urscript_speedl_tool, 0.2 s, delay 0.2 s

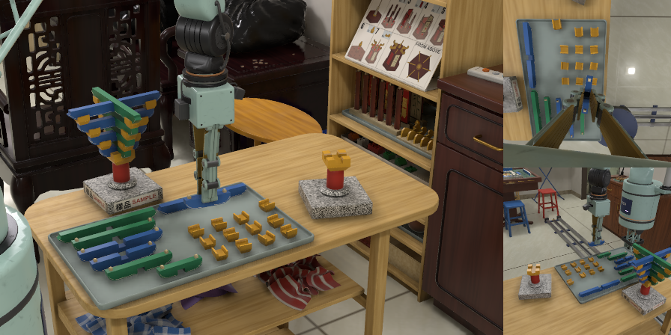R -99 755 1489, -1 100 -1, 40 0 -92, 15. Base. Camera 923, 0 43 90, 100 1 0

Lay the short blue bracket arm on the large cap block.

speedl(in_tool([0.222, -0.072, -0.059, 0.01, 0.05, 0.15]), a=5)
rq_move(255)
set_base([0.000, 0.000, 0.00])
